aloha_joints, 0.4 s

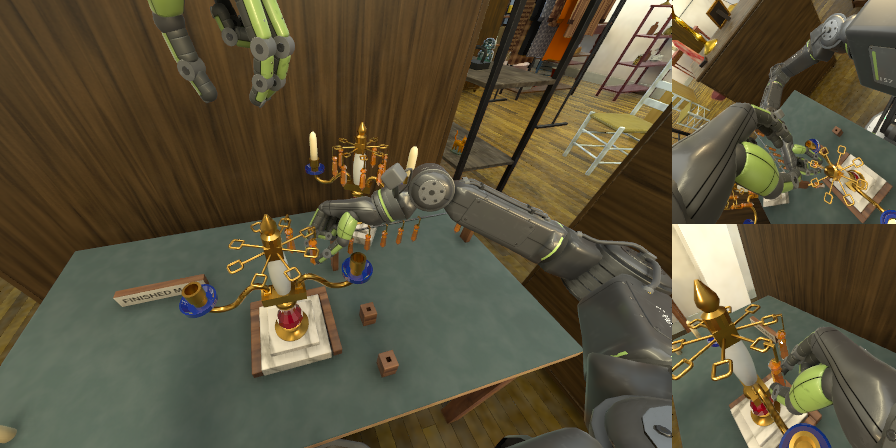R joints 58 55 -52 118 98 -53 34, 408 -68 225, -33 62 -71, 85 53 6, 3, tips 17 35 124, 16 60 126, 6 45 63, -10 43 56, -22 41 51. L joints 124 16 -75 64 141 -98 -41, 382 1 507, 0 0 -100, 36 93 0, 36, tips 15 -21 124, 24 -72 125, 6 -73 125, -10 -40 66, -21 -39 60. Torso joints 346. Base. Head -15 42. Camera 103 -23 572, 72 -19 -67, -26 -97 0
[2.158, 0.282, -1.301, 1.114, 2.464, -1.717, -0.716, 0.38, 0.015, -0.021, 0.124, 0.024, -0.072, 0.125, 0.006, -0.073, 0.125, -0.010, -0.040, 0.066, -0.021, -0.039, 0.060, 1.017, 0.957, -0.906, 2.052, 1.718, -0.923, 0.587, 0.03, 0.017, 0.035, 0.124, 0.016, 0.060, 0.126, 0.006, 0.045, 0.063, -0.010, 0.043, 0.056, -0.022, 0.041, 0.051, 0.346, 0.000, 0.000, 0.000, -0.263, 0.731]

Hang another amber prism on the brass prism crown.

[2.158, 0.282, -1.301, 1.113, 2.464, -1.718, -0.717, 0.38, 0.015, -0.021, 0.124, 0.024, -0.072, 0.125, 0.006, -0.073, 0.125, -0.010, -0.040, 0.066, -0.021, -0.039, 0.060, 1.015, 0.959, -0.906, 2.053, 1.718, -0.923, 0.586, 0.05, 0.017, 0.033, 0.124, 0.016, 0.062, 0.126, 0.006, 0.045, 0.063, -0.010, 0.043, 0.056, -0.021, 0.041, 0.051, 0.346, 0.000, 0.000, 0.000, -0.262, 0.731]
